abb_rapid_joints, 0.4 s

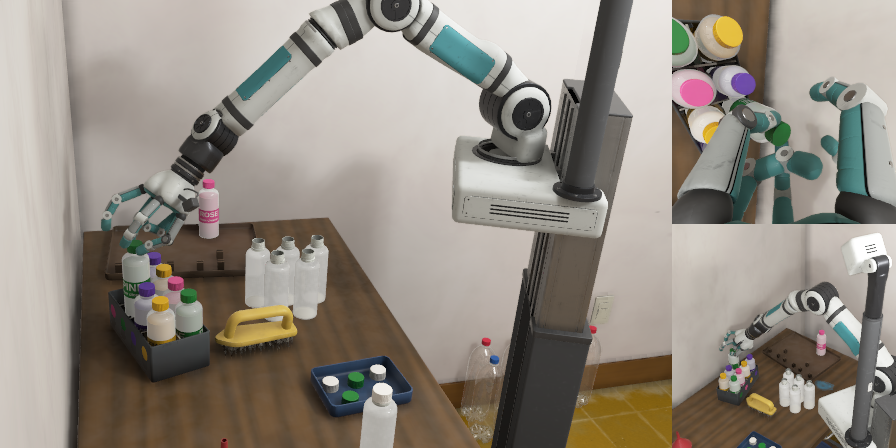R joints -23 49 85 69 17 -23, 744 358 218, 47 49 -74, 87 -39 30, 50, tips 0 -19 147, 55 -17 147, 34 46 146, -16 17 148, 20 6 93. Torso joints 889. Base. Camera 226 1565 854, 11 -90 -41, -99 -15 6
MoveAbsJ [-22.5,49.1,84.8,69.4,16.8,-22.6], vmax, fine, tool0;
g_MoveTo 50.2;
Set_thumb [0.0,-19.4,146.8];
Set_index [54.8,-17.5,147.1];
Set_middle [33.6,46.2,146.4];
Set_ring [-15.7,16.6,147.9];
Set_little [20.1,6.4,92.6];
Set_torso [889.3];
Set_base [0.0,0.0,0.0];

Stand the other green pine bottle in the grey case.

MoveAbsJ [-22.5,53.8,83.6,81.2,15.9,-34.9], vmax, fine, tool0;
g_MoveTo 35.2;
Set_thumb [0.0,-10.1,142.2];
Set_index [54.8,-17.6,147.2];
Set_middle [33.3,45.7,146.3];
Set_ring [-8.1,4.3,141.2];
Set_little [20.4,5.8,92.2];
